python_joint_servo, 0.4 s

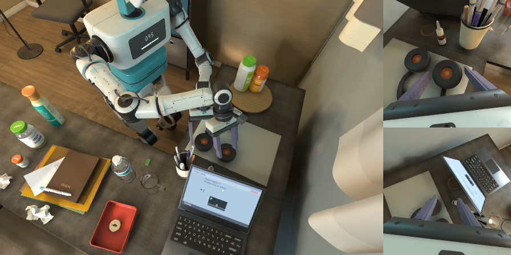R joints 90 14 -78 62 -117 91 66, 665 -124 209, 37 -13 -92, -34 -94 0, 64. L joints 40 8 -52 94 -150 76 12, 529 -73 48, 42 -42 -81, -71 -71 0, 110. Torso joints 315. Base. Camera 759 -502 955, -31 42 -85, 78 63 3
right.servo_j([1.576, 0.237, -1.369, 1.077, -2.034, 1.589, 1.144])
right.gripper.move(0.064)
left.servo_j([0.699, 0.139, -0.903, 1.644, -2.617, 1.333, 0.209])
left.gripper.move(0.110)
torso.move(0.315)
base.move(0.000, 0.000, 0.000)

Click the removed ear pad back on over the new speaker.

left.servo_j([0.771, 0.137, -0.870, 1.688, -2.556, 1.455, 0.225])
